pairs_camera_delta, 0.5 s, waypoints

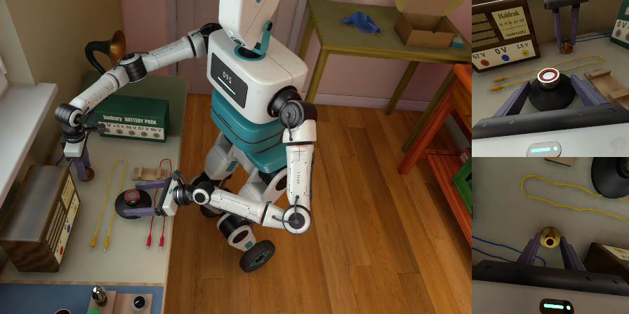R -535 47 1310, -11 67 73, 9 74 -67, 48. L -345 144 1254, -94 11 32, 15 -71 69, 100. Base. Camera 1081, 11 -67 -73

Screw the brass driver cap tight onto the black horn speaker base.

R: position x=-1 y=+1 z=+0 grip=-33 | L: position x=+0 y=+8 z=+8 rotation rx=+0.1 ry=+0.7 rz=-0.7 grip=-1 | base forward=+0 left=+0 turn_left=+0.0
